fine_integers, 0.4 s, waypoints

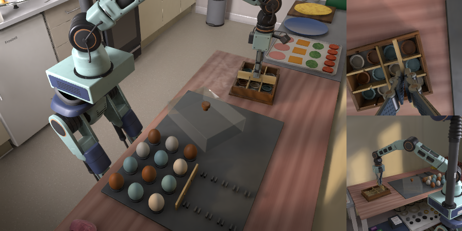R 574 352 95, 6 0 -100, 11 -99 0, 4. Base. Camera 737 -642 720, -36 65 -67, 87 49 0
57427,35227,9505,31339,1670,867,368,0,0,0

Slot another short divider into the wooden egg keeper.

57620,35174,9113,31357,1633,874,1,-8,-6,1
